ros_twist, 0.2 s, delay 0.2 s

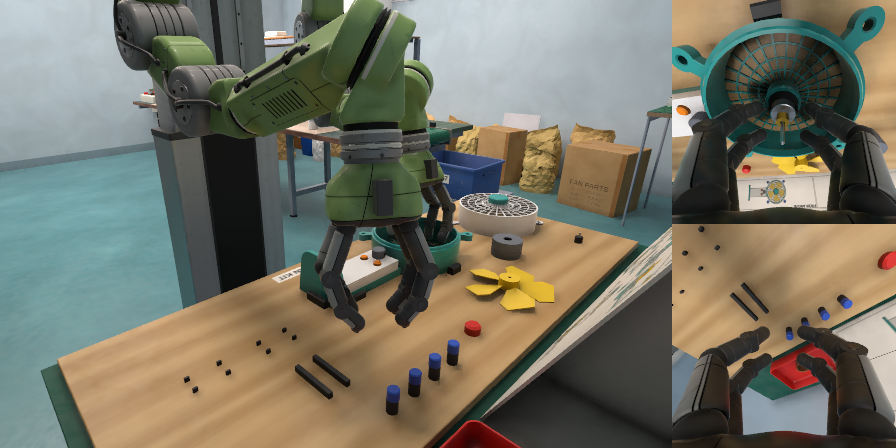R 601 -201 111, 17 -12 -98, 56 83 0, 30, tips 18 -23 147, 18 23 147, -18 23 146, -18 -23 147. L 443 86 55, 23 -4 -97, 18 98 0, 45, tips 19 30 147, 18 -30 146, -18 -28 146, -18 28 146. Base. Camera 853 -475 351, -70 61 -37, 67 75 -2

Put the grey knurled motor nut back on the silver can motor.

right_twist: {linear: {x: 0.000, y: 0.000, z: 0.000}, angular: {x: 0.00, y: 0.00, z: 0.00}}
right_gripper: {position: 0.030}
right_thumb: {thumb_x: 0.000, thumb_y: 0.000, thumb_z: 0.000}
right_index: {index_x: 0.000, index_y: 0.000, index_z: 0.000}
right_middle: {middle_x: 0.000, middle_y: 0.000, middle_z: 0.000}
right_ring: {ring_x: 0.000, ring_y: 0.000, ring_z: 0.000}
left_twist: {linear: {x: 0.000, y: -0.001, z: 0.030}, angular: {x: 0.00, y: 0.00, z: 0.02}}
left_gripper: {position: 0.048}
left_thumb: {thumb_x: 0.000, thumb_y: 0.006, thumb_z: -0.001}
left_index: {index_x: 0.000, index_y: -0.008, index_z: 0.000}
left_middle: {middle_x: 0.000, middle_y: -0.009, middle_z: 0.000}
left_ring: {ring_x: 0.000, ring_y: 0.005, ring_z: 0.000}
cmd_vel: {linear: {x: 0.000, y: 0.000}, angular: {z: 0.00}}
